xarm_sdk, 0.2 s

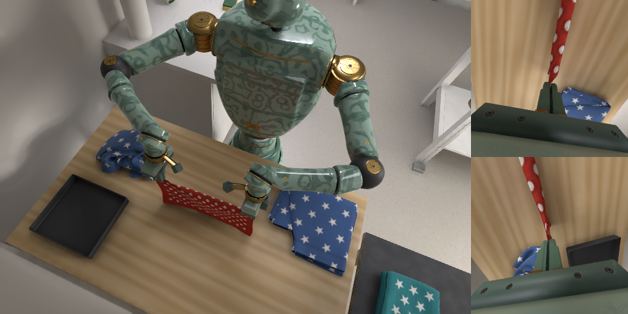R 499 -203 184, 13 0 -99, 99 -1 13, 2. L 494 118 182, 13 0 -99, -99 0 -13, 2. Base. Camera 827 155 1090, -48 -15 -86, -38 92 5
right.set_servo_cartesian([498.8, -202.9, 184.2, 172.7, -0.1, 89.6])
right.set_gripper_position(17)
left.set_servo_cartesian([493.9, 118.2, 181.7, -172.8, 0.2, -90.1])
left.set_gripper_position(18)
base.move(0.0, 0.0, 0.0)

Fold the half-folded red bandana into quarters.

right.set_servo_cartesian([502.7, -202.8, 187.3, 172.1, 0.1, 89.7])
right.set_gripper_position(35)
left.set_servo_cartesian([498.0, 118.5, 185.6, -172.5, 0.1, -90.1])
left.set_gripper_position(38)
base.move(-0.1, 0.1, 0.0)
